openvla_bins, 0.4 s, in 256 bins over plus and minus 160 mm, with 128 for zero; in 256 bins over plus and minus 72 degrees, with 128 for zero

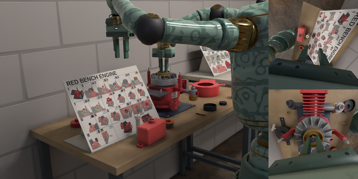R 156 -99 1595, 4 97 24, 87 9 -48, 18. L -50 -136 1200, 5 97 25, -80 -11 59, 34. Base. Camera 1263, -5 -97 -24

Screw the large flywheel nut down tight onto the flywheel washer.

128 128 128 128 125 127 67 128 128 128 128 128 128 80 128 128 128
